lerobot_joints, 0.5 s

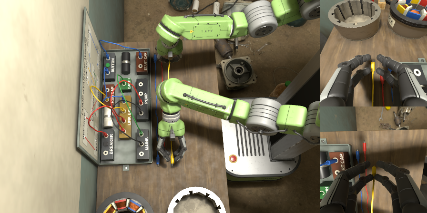R joints -9 -19 74 50 124 132 -42, 484 -167 82, 0 -14 -99, -100 -1 0, 13, tips 18 -14 147, 18 14 147, -18 9 146, -18 -8 146. L joints -21 -7 55 43 88 133 -35, 488 221 57, 0 70 -71, 100 0 -1, 12, tips 18 14 147, 18 -14 147, -18 -14 146, -18 14 146. Torso joints 756. Base. Camera 513 462 1274, 1 -33 -94, -100 2 -2
{"right_j1.pos": -9.3, "right_j2.pos": -19.5, "right_j3.pos": 73.5, "right_j4.pos": 49.8, "right_j5.pos": 123.5, "right_j6.pos": 132.2, "right_j7.pos": -41.6, "right_grip.pos": 10, "right_thumb_x.pos": 18.4, "right_thumb_y.pos": -14.3, "right_thumb_z.pos": 146.8, "right_index_x.pos": 18.4, "right_index_y.pos": 14.2, "right_index_z.pos": 146.5, "right_middle_x.pos": -18.4, "right_middle_y.pos": 8.9, "right_middle_z.pos": 146.3, "right_ring_x.pos": -18.4, "right_ring_y.pos": -8.4, "right_ring_z.pos": 145.9, "left_j1.pos": -20.5, "left_j2.pos": -7.0, "left_j3.pos": 54.6, "left_j4.pos": 43.2, "left_j5.pos": 88.2, "left_j6.pos": 132.8, "left_j7.pos": -34.7, "left_grip.pos": 10, "left_thumb_x.pos": 18.4, "left_thumb_y.pos": 14.4, "left_thumb_z.pos": 147.0, "left_index_x.pos": 18.4, "left_index_y.pos": -14.0, "left_index_z.pos": 146.6, "left_middle_x.pos": -18.4, "left_middle_y.pos": -14.2, "left_middle_z.pos": 146.5, "left_ring_x.pos": -18.4, "left_ring_y.pos": 14.3, "left_ring_z.pos": 146.4, "t1.pos": 756.0, "forward.pos": 0.0, "left.pos": 0.0, "turn_left.pos": 0.0}

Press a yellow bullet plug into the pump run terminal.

{"right_j1.pos": -9.4, "right_j2.pos": -19.4, "right_j3.pos": 73.4, "right_j4.pos": 49.7, "right_j5.pos": 123.4, "right_j6.pos": 132.1, "right_j7.pos": -41.5, "right_grip.pos": 10, "right_thumb_x.pos": 18.4, "right_thumb_y.pos": -14.3, "right_thumb_z.pos": 146.9, "right_index_x.pos": 18.4, "right_index_y.pos": 14.1, "right_index_z.pos": 146.6, "right_middle_x.pos": -19.4, "right_middle_y.pos": -1.6, "right_middle_z.pos": 141.9, "right_ring_x.pos": -21.4, "right_ring_y.pos": 0.8, "right_ring_z.pos": 142.4, "left_j1.pos": -21.1, "left_j2.pos": -6.4, "left_j3.pos": 52.1, "left_j4.pos": 43.5, "left_j5.pos": 89.3, "left_j6.pos": 131.2, "left_j7.pos": -32.1, "left_grip.pos": 10, "left_thumb_x.pos": 18.4, "left_thumb_y.pos": 14.3, "left_thumb_z.pos": 147.0, "left_index_x.pos": 18.4, "left_index_y.pos": -14.3, "left_index_z.pos": 146.7, "left_middle_x.pos": -18.4, "left_middle_y.pos": -13.9, "left_middle_z.pos": 147.1, "left_ring_x.pos": -18.4, "left_ring_y.pos": 14.0, "left_ring_z.pos": 146.3, "t1.pos": 756.0, "forward.pos": -0.1, "left.pos": 0.0, "turn_left.pos": 0.0}
